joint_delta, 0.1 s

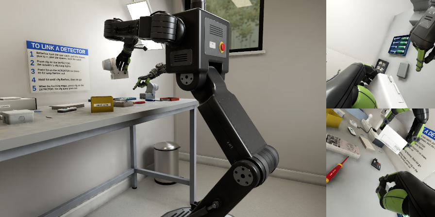R joints 61 42 -53 63 109 -62 -62, 608 -222 928, 12 26 -96, 41 86 29, 0, tips 33 78 95, 28 106 124, 6 40 64, -10 37 59, -22 38 55. L joints 98 0 -92 63 65 -70 39, 617 -72 1050, 10 20 -97, -91 42 -1, 75, tips 16 -3 125, 22 -92 125, 5 -93 126, -12 -93 122, -29 -92 108. Torso joints 427. Base. Camera -521 903 988, 63 -76 -12, -77 -64 -1

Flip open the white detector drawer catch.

R499502500506499502503500t500500500i501504498m500500500r500500500l500500501 L502502500505499497502485t500454491i499527499m500514498r500507500l498500500 B500500500
